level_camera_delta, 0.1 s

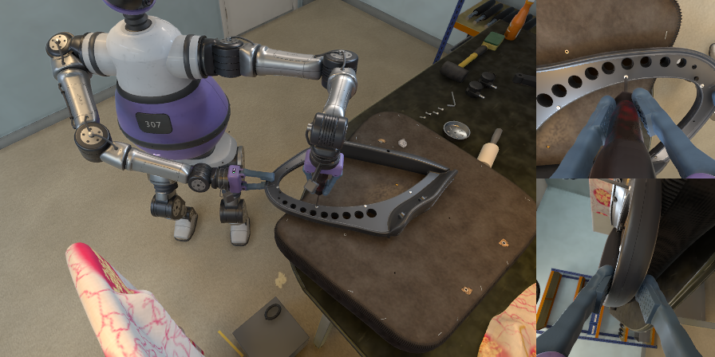R -26 850 610, 100 4 -6, -4 100 1, 24. L 107 738 505, -1 100 0, -98 -1 19, 16. Camera 983, -3 81 59, 100 3 0

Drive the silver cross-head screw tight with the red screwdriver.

R500501500499500500476 L502513499499538499484
